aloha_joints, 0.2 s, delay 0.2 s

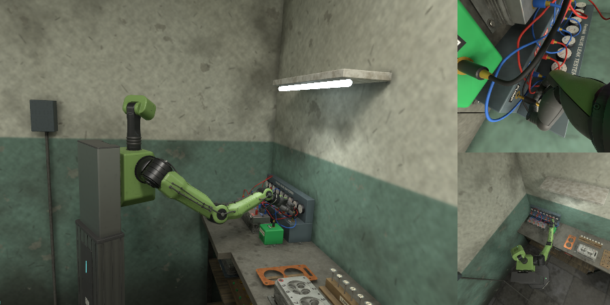R joints 46 18 60 -45 -65, 760 -422 946, 42 -78 -46, 84 53 -14, 1, tips 19 35 106, 18 57 109, 6 45 63, -10 43 56. Torso joints 666. Base. Camera -569 -1247 1513, 69 71 -16, 72 -69 5
[0.805, 0.322, 1.046, -0.790, -1.136, 0.01, 0.019, 0.035, 0.106, 0.018, 0.057, 0.109, 0.006, 0.045, 0.063, -0.010, 0.043, 0.056, 0.666, 0.000, 0.000, 0.000]

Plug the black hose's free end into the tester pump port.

[0.859, 0.312, 0.939, -0.752, -1.189, 0.00, 0.022, 0.060, 0.088, 0.024, 0.032, 0.089, 0.006, 0.045, 0.063, -0.010, 0.043, 0.056, 0.666, 0.000, 0.000, 0.000]
